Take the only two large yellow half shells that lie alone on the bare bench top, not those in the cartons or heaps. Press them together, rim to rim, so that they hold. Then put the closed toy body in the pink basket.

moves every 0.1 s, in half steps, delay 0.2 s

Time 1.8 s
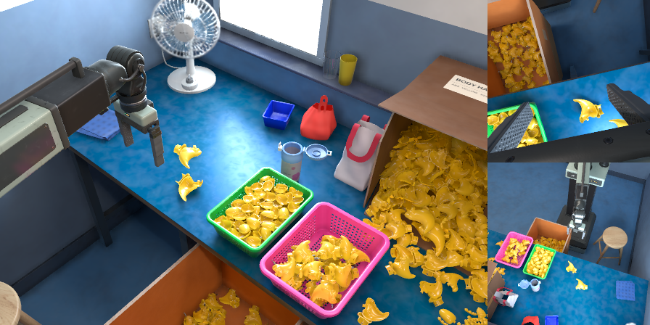C542 R436693471500600500424500565110e423626449

hold
R502500513501496502500
R506500535504488502500
R512500566508474501500
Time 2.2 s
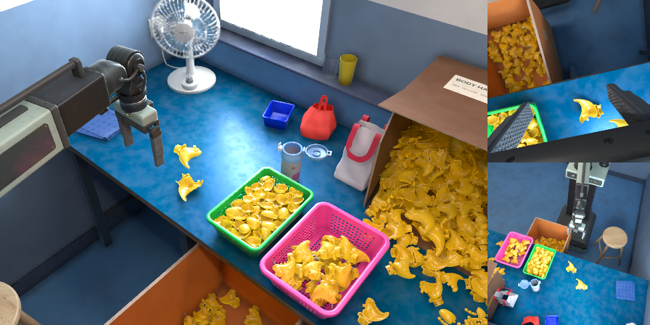C542 R436693472500600500423500564110e423626449

R518498599511462502500
R521498619514456502500
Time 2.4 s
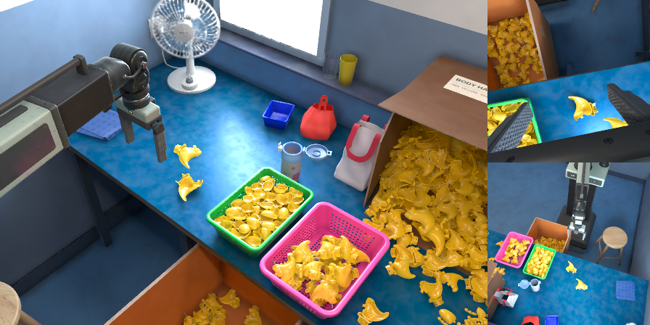C542 R437693477499600503419498559110e424626452

R522496628517454503500
R524494629520452500500
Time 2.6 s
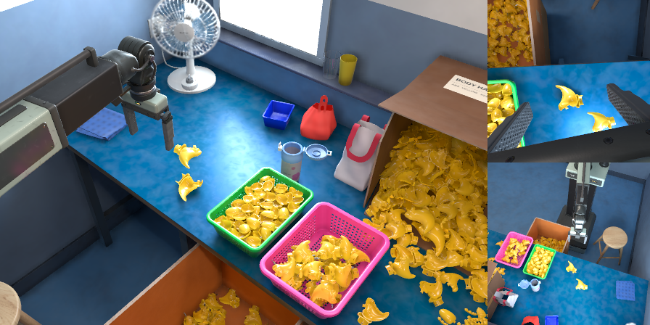C542 R439693489498600507411495545110e427626460

R525494631520452497500
R525492631520452497500
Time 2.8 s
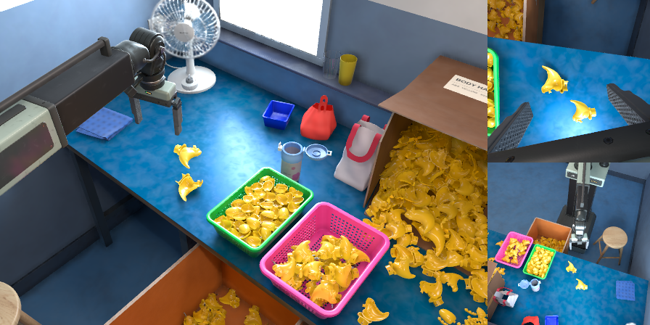C542 R442693503495599512404492528110e431626471

R525490631520452497500
R524490627521454495500
